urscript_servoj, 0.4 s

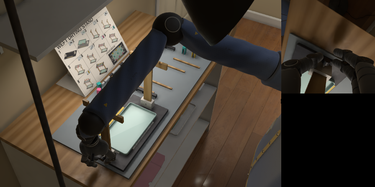R joints 111 -10 -119 80 -74 27 156, 747 199 55, -2 -19 -98, 94 32 -8, 24, tips 0 -24 177, 15 22 178, -15 23 178. Torso joints 626. Base. Camera 248 908 1318, 29 -64 -71, -91 -41 0
servoj([1.9448, -0.1709, -2.0687, 1.3927, -1.2912, 0.4636, 2.7245])
rq_move(214)
set_thumb([0.000, -0.024, 0.177])
set_index([0.015, 0.022, 0.178])
set_middle([-0.015, 0.023, 0.178])
set_torso([0.626])
set_base([0.000, 0.000, 0.0000])

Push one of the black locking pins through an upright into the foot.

servoj([1.9406, -0.1900, -2.0673, 1.3670, -1.2965, 0.4699, 2.7192])
rq_move(215)
set_index([0.015, 0.023, 0.178])
set_middle([-0.015, 0.023, 0.179])
set_base([0.000, 0.000, 0.0005])
